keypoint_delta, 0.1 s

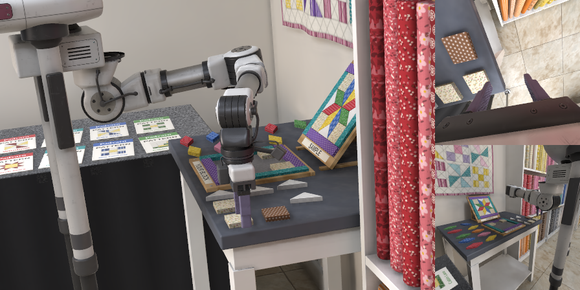R 1 571 1412, -1 100 0, 13 0 -99, 69. Base. Camera 619, -3 28 96, 100 9 0

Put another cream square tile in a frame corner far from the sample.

R500500499500500501500501501 B498528516
